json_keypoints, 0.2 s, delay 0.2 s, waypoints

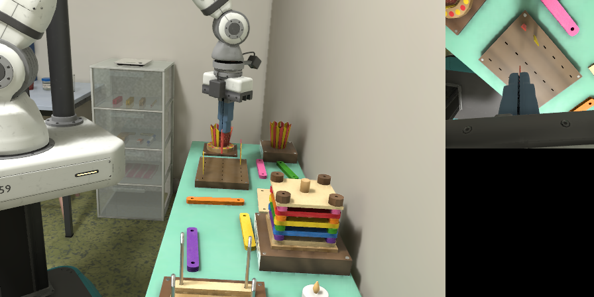R 234 420 798, -4 3 -100, 98 21 -4, 0. Camera 932 -148 1040, -74 60 -31, 61 79 5
{"arm": {"points": [238.7, 416.4, 917.4, 223.5, 418.0, 798.0, 243.5, 422.2, 797.2]}}

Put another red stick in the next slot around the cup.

{"arm": {"points": [188.4, 455.7, 908.6, 169.1, 468.1, 790.4, 187.2, 458.9, 788.2]}}
